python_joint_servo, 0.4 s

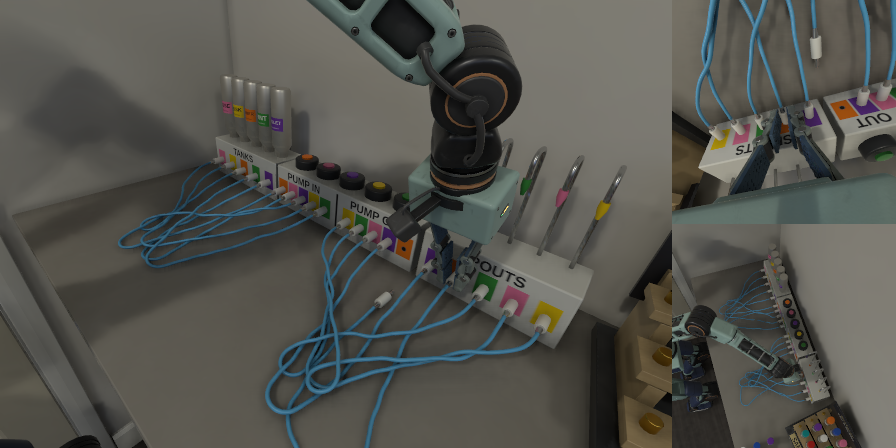R joints 19 43 -20 83 38 43 -57, 619 -300 928, 37 0 -93, -1 100 0, 12. Torso joints 335. Base. Camera 220 -419 1227, 65 56 -52, 68 -74 6
arm.servo_j([0.323, 0.747, -0.350, 1.453, 0.659, 0.743, -0.998])
arm.gripper.move(0.012)
torso.move(0.335)
base.move(0.000, 0.000, 0.000)

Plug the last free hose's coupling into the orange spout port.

arm.gripper.move(0.028)
